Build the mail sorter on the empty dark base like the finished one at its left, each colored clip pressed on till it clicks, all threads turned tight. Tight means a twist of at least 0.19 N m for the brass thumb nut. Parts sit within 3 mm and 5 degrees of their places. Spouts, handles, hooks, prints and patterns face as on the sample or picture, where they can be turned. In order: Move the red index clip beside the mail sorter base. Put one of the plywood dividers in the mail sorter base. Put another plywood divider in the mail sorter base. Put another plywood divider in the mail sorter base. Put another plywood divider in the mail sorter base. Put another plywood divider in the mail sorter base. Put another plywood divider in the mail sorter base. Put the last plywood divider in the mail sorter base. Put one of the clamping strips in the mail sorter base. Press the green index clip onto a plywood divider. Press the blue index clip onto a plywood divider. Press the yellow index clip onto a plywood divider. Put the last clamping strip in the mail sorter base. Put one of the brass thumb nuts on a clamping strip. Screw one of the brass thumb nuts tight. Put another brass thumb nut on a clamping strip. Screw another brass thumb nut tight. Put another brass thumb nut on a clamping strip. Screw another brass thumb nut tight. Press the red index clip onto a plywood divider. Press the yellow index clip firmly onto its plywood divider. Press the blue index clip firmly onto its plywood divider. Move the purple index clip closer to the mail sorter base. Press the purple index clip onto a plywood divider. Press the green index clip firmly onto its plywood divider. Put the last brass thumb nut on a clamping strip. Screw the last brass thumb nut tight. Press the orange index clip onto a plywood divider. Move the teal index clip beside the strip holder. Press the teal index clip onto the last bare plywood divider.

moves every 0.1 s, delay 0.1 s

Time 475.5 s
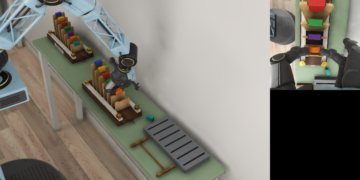C540 R483791597481594528582499558029t500471658i530594676m500523660r470595677e431635551

R500504500
R500506500
R500508500
R500507500
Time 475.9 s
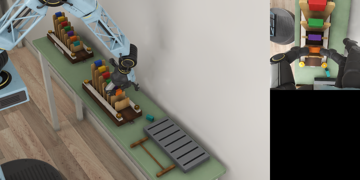C540 R483793597481594528581499558029t500471658i530594676m500523660r470595677e432636551

R500504500
hold
R500500500
hold
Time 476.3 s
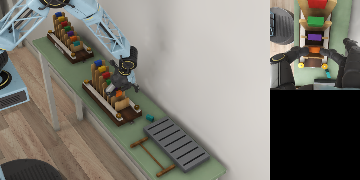C540 R483795597481594528581499558029t500471658i530594676m500523660r470595677e433637551

R499501500
R500504500
R500508500
R500511500
R500514501
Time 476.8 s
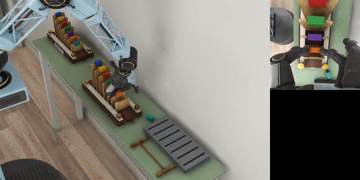C540 R483796597481594528581499558029t500471658i530594676m500524660r470595677e434638551

R500514501
R499512501
R499508501
R499504501
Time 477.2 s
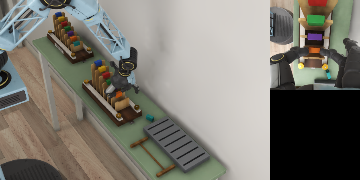C540 R483796597481594528581499558029t500471657i530594676m500523659r470595677e434638551

R499500501
R499497501
R499497501
hold
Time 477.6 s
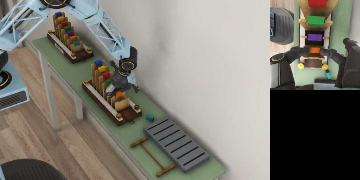C540 R483796597481594528581499558029t500471658i530594676m500523660r470595677e433638551

R500499500
Rt500517491i500498501m500474484r500498500
R500499500t500514493i500494503m500479488r500496502
R500495500t500510495m500484492r500495502
R500490500t500509496i500498501m500485493r500498501
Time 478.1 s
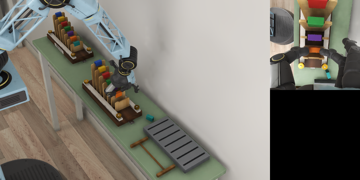C540 R483795597481594528581499558028t500471658i530590678m500523660r470591678e433637551

R500486500t500512495i500502499m500482491r500501499
R500486500t500513494i500504498m500480490r500503498
Rt500513496m500486494
R500498500t500495504i500533480m500508508r500533480
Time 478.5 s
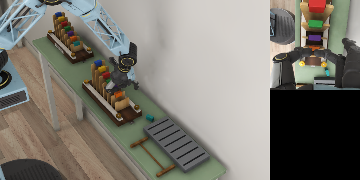C540 R483790597481594528581499558000t500482653i530592677m500505651r470592677e430635551

Rt500496505i500532480m500508509r500532480
Rt500499503m500504507
Rt500505502m500498503
R500500500t500507501m500496501
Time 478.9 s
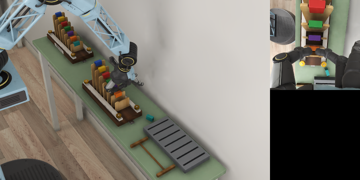C540 R483790597481594528581499558006t500481657i530621660m500510660r470621661e430634551

R500498500t500500501i500505496m500507500r500503497
R500493500t500494500m500512500
R502490499498501499500t500490500m500515500
R507492496495503497500t500491499i500501499r500503497
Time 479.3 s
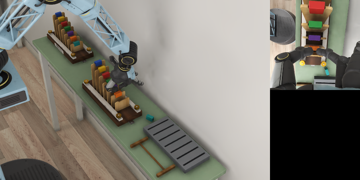C540 R483788597482594527582499558015t500480658i530625657m500518660r470619662e428633552

R513498494492505495500m500506500
R518504492489506494500t500497500r500503497
R520506491486507493500r500506494
R522506491485507492500
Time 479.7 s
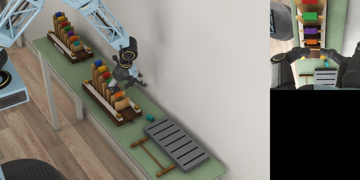C540 R490789594491598515586500551026t500474658i530625657m500524660r470618663e427631561

R520505491486507492500r500507494
R516504492489505494500
R511503495493511496500r500503497
R505501498496528498500r500503497
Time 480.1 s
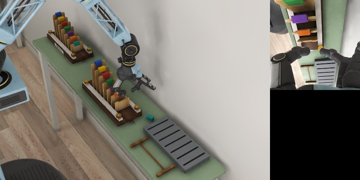C540 R496790590499600502590500544027t500474658i530625657m500524660r470623659e427631572

R501500499498544499500
R500500500499551499500r500505496
R500500500499551499500
R500500500500551500500r500503497
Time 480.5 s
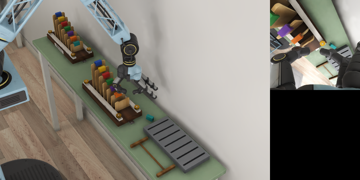C540 R497791590501600500597499475027t500474658i530625657m500524660r470624658e425631584

R500500500500551500500
R500500500500552500500
R500500500500552500500
R500499500500551500500
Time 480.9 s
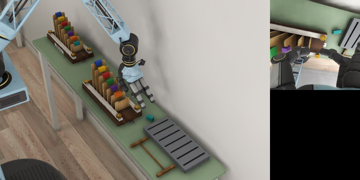C540 R497791590500600500555500416027t500474658i530625657m500524660r470625657e423632594

R500500500499551500500
R500500500499551500500
R502502500500545500500
R507505496500528500500
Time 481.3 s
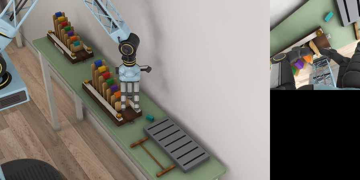C540 R497791590500600500487500401027t500474658i530625657m500524660r470625657e422635604

R515512492500515500500
R526521487500512500500
R535527482500515500500
R540530478500517500500
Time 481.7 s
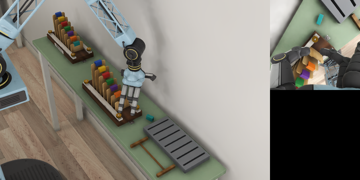C540 R505797587500600500469500405027t500474658i530625657m500524660r470625657e427640606

R540529479500518499500
R534525482500516499500
R525520487500511499500
R514516493500506499500
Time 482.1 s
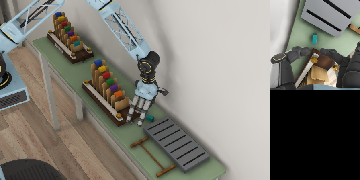C540 R521809578499600500446500416027t500474658i530625657m500524660r470625657e443658605

R505512498
hold
R500501500
hold
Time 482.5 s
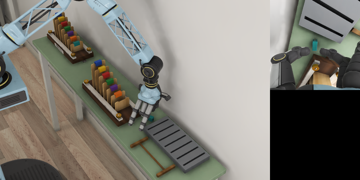C540 R522812578500600500444500417027t500474658i530625657m500524660r470625657e445661605

hold
R500506500
R500512499t500502500m500498500
R500516499t500505500m500495500
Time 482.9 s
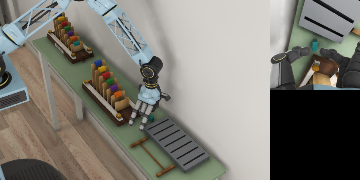C540 R522814578500600500444500417026t500474658i530625657m500524660r470625657e446662605

R500515499
R499509500t500504500m500495500
R500503501500500499500t500503500m500495500
Rt500503500m500495500
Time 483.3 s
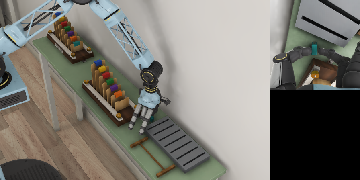C540 R522818577500600500444500417016t500479658i530625657m500518660r470625657e448664604

Rt500503500m500495500
R500500500t500504500m500495500
Rt500502498m500495497r500499501
Ri500497502r500497503
Rt500503498i500496503m500494497r500495504
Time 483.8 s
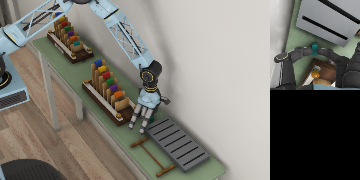C540 R522818577501600500444501417010t500480659i530625657m500514660r470625657e447664604

R500499500t500504498i500495504r500495504
R500494500i500496503
R499488499i500497503r500498502
R493485493500497500500
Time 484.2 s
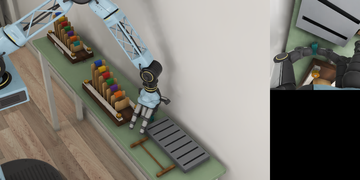C540 R522817577501600500444501417009t500481658i530620661m500513660r470619661e447664604

R486484486500493500500t500505498i500498502m500494498r500497502
R477485477500488500500
R471487471500484501500t500506497i500498501m500492496r500498501
R469492468500482501500i500498501m500491496r500498501
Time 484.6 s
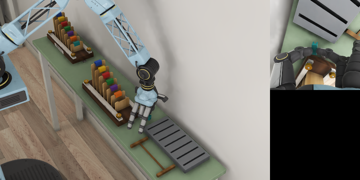C540 R515811571501600500455501411009t500481658i530617663m500513660r470616664e443654597

R472498468500481501500t500507497i500497502m500490495r500498502
R475503469500480500500
R478506471500480500500t500508496i500497502m500489494r500498502
R479506471500481500500
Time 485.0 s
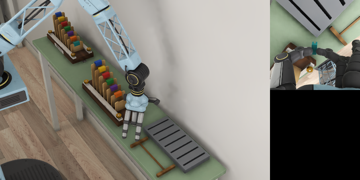C540 R505810560501600500478501403008t500481659i530615665m500513660r470615665e441648588

R479507473500482501500t500509495i500498502m500487493r500498501
R482510477499485501500
R487512483500489500500t500510494i500498502m500486492r500498501
R493514491500494500500i500498501m500485491r500498502
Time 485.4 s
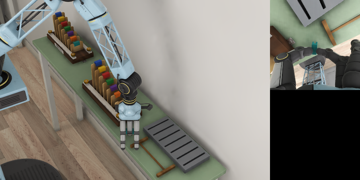C540 R497813549501600500503500400008t500481659i530613666m500513660r470612667e442646576

R498513496t500511494i500499500m500484491r500497502
R500508500
Rt500512493i500497501m500483490r500499500
R500502501i500497502m500481489r500498501
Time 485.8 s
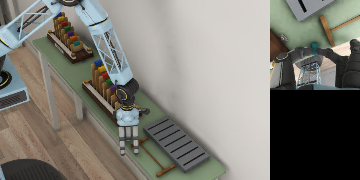C540 R495817546501600500509500400008t500482658i530611667m500514660r470609669e444648572

hold
Rt500509495m500485492
Rt500503498i500500499m500494497r500501500
Rt500499500i500501499m500500501r500501499
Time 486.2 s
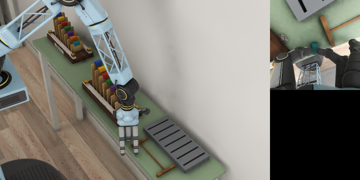C540 R495817546501600500509500400008t500482658i530608669m500514661r470608669e444648572

Rm500501500
Rt500499500
Rt500498500m500502500
Rt500496500m500504501
Rt500493500i500505497m500510501r500506497
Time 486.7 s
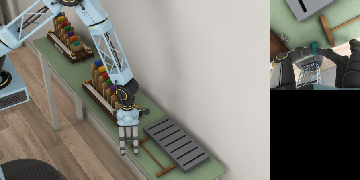C540 R495818546501600500509500400011t500480658i530609668m500515660r470609669e444648572

Ri500510493m500508500r500510494
Rt500498500i500511492m500505500r500511492
Ri500510493m500501500r500508493
Ri500507495
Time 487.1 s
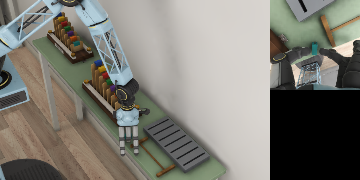C540 R495818546501600500509500400024t500475658i530619662m500523660r470619662e444648572

R500499500t500499500r500503497
R500493500t500496500i500501499m500504500r500503497
R500487500t500492500m500507500r500503497
R499483500t500490500i500502498m500510499
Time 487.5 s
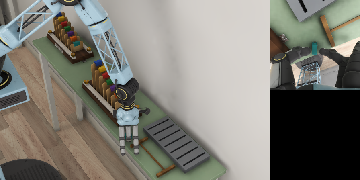C540 R496815546501600500509500400029t500473658i530622659m500525661r470616664e442647572

R498485500500504500500r500505496
R499490500500522500500m500504500e495495510
R500497501500541500500t500498500
R500500501500552500500r500505496
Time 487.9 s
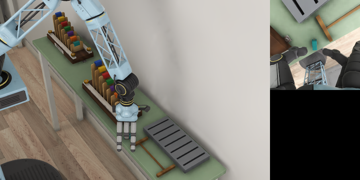C540 R495811546501600500480500402043t500465657i530622659m500532660r470620661e440645577

R500501500500554500500i500503497r500505496
R500499499500554500500
R500500499500554500500
R501500500500553500500r500502498
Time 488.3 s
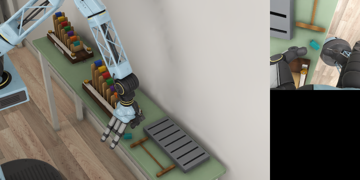C540 R495811546501600500417501444044t500465658i530622659m500532660r470623659e441649589

R500500500500550500500
R499498501500534500500
R498496501500515500500
R499499501
